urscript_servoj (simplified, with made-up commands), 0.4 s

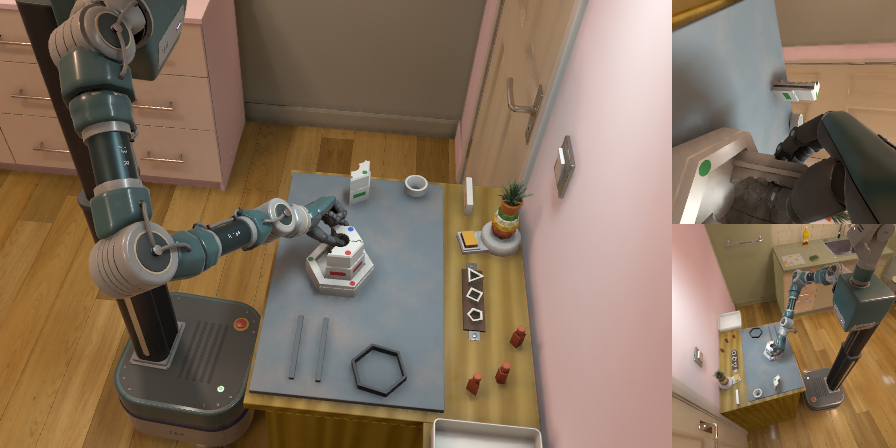R joints 38 54 -88 108 -4 -13 -3, 446 -73 91, 70 6 -71, -9 100 0, 14, tips 15 32 124, 24 62 125, 6 59 126, -10 43 56, -22 42 51. Torso joints 915. Base. Camera 570 -993 1178, -10 66 -75, 98 17 2
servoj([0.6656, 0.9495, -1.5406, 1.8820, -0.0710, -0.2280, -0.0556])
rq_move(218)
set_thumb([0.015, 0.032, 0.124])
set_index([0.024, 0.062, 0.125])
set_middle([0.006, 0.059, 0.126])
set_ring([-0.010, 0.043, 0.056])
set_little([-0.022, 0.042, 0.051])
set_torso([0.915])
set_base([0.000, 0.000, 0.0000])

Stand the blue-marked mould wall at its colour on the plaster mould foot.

servoj([0.6716, 0.9531, -1.5450, 1.8870, -0.0666, -0.2299, -0.0564])
rq_move(208)
set_thumb([0.015, 0.030, 0.125])
set_index([0.024, 0.064, 0.125])
set_middle([0.006, 0.061, 0.126])
set_ring([-0.010, 0.044, 0.056])
set_little([-0.021, 0.041, 0.052])
